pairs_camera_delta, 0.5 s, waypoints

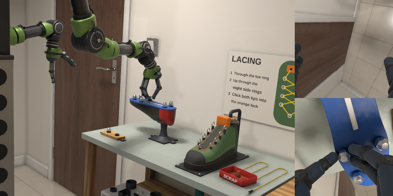R 16 -9 1750, -6 98 19, -85 4 -52, 17, tips 0 -18 145, 12 16 147, -12 17 147. L -439 -136 1864, 28 77 57, -56 61 -56, 126, tips 0 75 145, 12 -74 147, -12 -74 147. Base. Camera 1287, 6 -98 -19

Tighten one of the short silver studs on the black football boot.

R: position x=+0 y=+2 z=+1 rotation rx=-1.1 ry=+14.9 rz=+2.8 grip=-17 thumb thumb_x=+0 thumb_y=+6 thumb_z=-3 index index_x=+0 index_y=-6 index_z=-2 middle middle_x=+0 middle_y=-5 middle_z=-2 | L: position x=+0 y=+0 z=+0 | base forward=+0 left=+0 turn_left=+0.0
